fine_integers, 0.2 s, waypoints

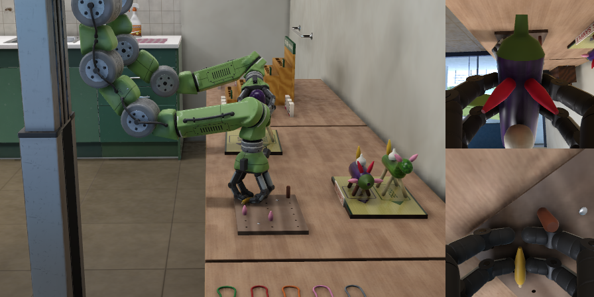R 493 -247 9, 0 0 -100, 82 -57 0, 5, tips 18 -12 130, 18 10 130, -18 13 131, -18 -13 131. L 530 19 202, -1 -88 -47, 100 -4 6, 39, tips 18 27 146, 18 -28 146, -18 -30 146, -18 29 146. Base. Camera 357 -1936 646, 3 96 -27, 100 -3 0
49338,-24717,867,27825,14523,-46,542,1819,-1168,13045,1842,974,13041,-1842,1279,13077,-1842,-1279,13073,53026,1944,20164,16124,14955,-9069,3894,1848,2722,14628,1842,-2772,14637,-1842,-2956,14626,-1842,2947,14638,0,0,0

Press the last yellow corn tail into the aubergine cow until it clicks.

49240,-24785,689,27850,14523,-69,41,1819,-771,13044,1842,473,13041,-1842,1382,13067,-1842,-1387,13068,53055,1941,20195,16117,14953,-9079,2397,1885,347,13766,1942,618,13239,-1842,639,13128,-1742,-452,13338,3,0,0
